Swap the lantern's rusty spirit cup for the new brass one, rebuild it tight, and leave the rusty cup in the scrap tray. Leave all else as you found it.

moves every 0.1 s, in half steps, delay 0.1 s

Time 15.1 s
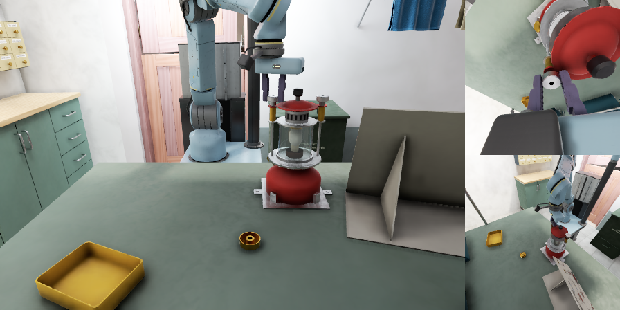C523 R520541426500600500591500458025e476481495

R500502510500568500509
R502502513500584500500
R508498512500592500500
R511498508500596498500
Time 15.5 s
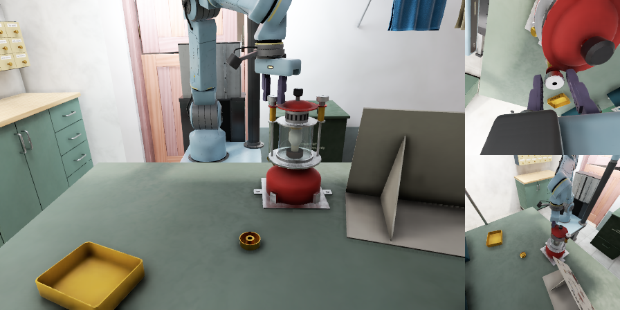C523 R520541428500600500559500420034e477480498

R513500504500598498500
R514500502500596500500
R514500499500598500500
R515500497500598498500
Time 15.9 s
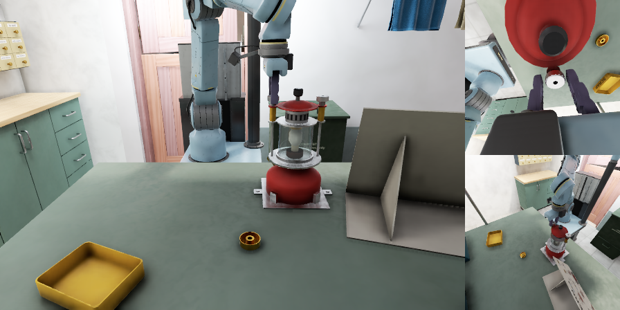C523 R523541429500600500490500400034e480480499

R513500494500600498500
R512500492500600500500
R510500490500600500500
R508500487500602498500
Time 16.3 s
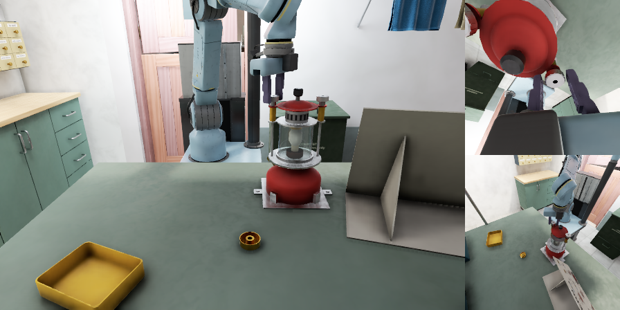C523 R526541427500600500424500435034e483480498

R504500487500600498500
R503500484502604500500
R501500484502606500500
R497500485500604498500
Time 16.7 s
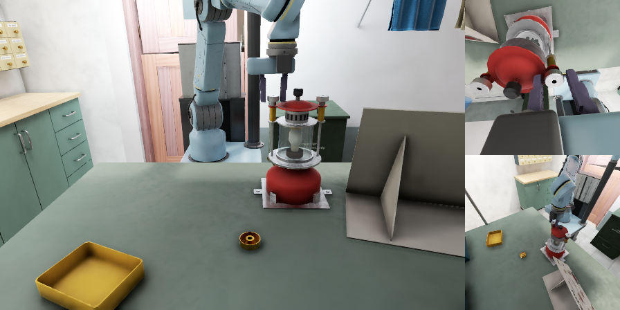C523 R527541424500600500400500508034e486482496

R494498487500606498500
R492500488500606500500
R488502490500606500500
R485500491500606498500
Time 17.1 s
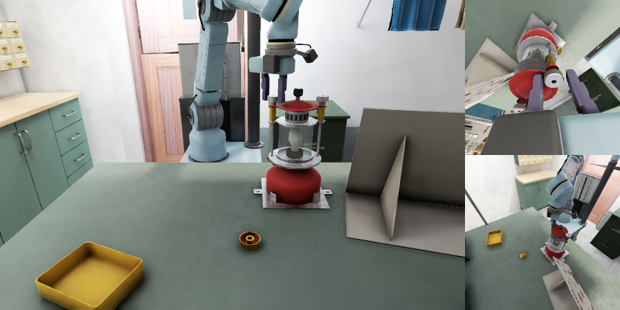C523 R526541422500600500437500578034e489482495

R485500493500604498500
R484500497500606498500
R486500501500606498500
R485500505502606500500
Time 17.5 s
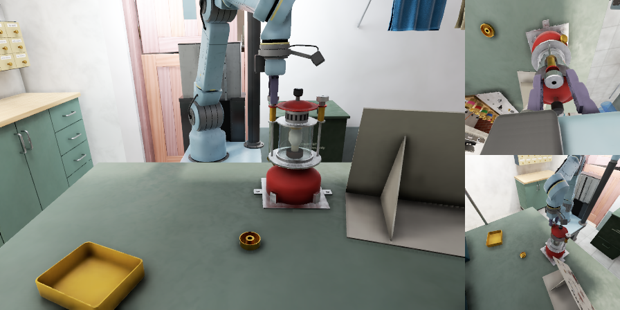C523 R522541420500600500512500599034e490482496

R488500508502604500500
R490500510500600498500
R494500511500592498500
R496500509500572500482
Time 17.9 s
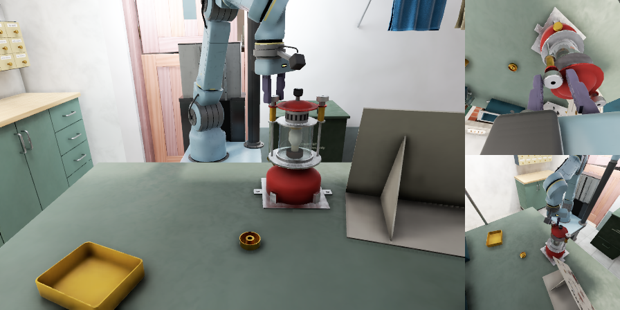C523 R520541422500600500578500562034e491481499

R501500504500518500500
R505500497500456500500
R508500491500420500500
R510500492498404502500
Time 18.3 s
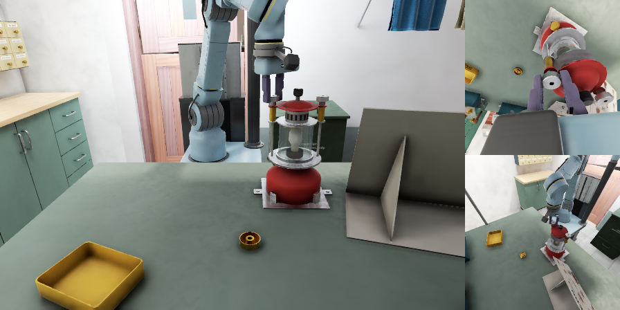C523 R520541423500600500577500564026e492481500

R511500494498398502500
R513500496500392500500
R514500499500392500500
R514500500500392502500
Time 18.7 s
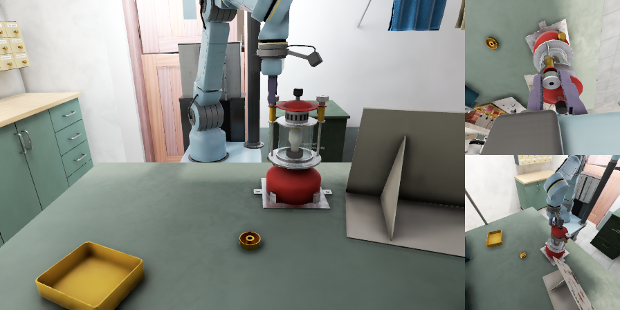C523 R522541421500600500510500599025e490482498

R513500504498394502500
R513500506498392500500
R512500510500392500500
R510500512500396500500
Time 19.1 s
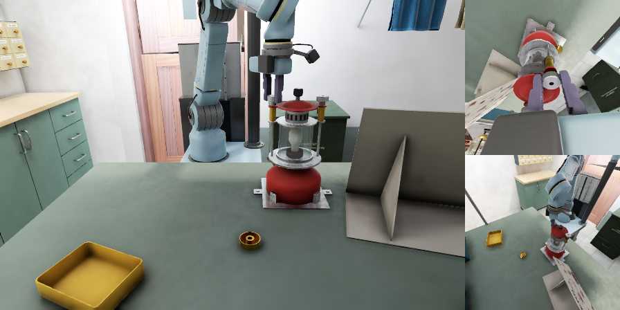C523 R525541422500600500435500576025e489482496

R510500514498394502500
R505500515498394502500
R503500517500392500500
R501500516500394502500
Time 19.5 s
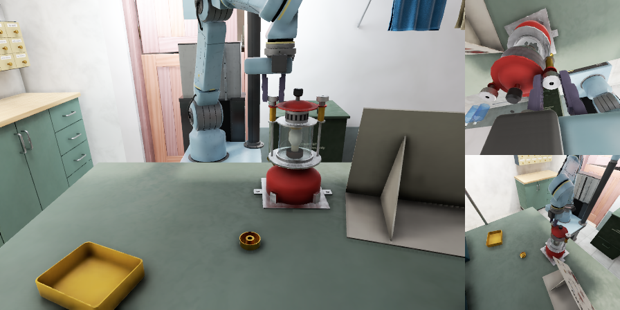C523 R526541424500600499400500506025e487482496

R497500518500396502500
R495500515502398502500
R491500515502398502500
R490500512500400502500
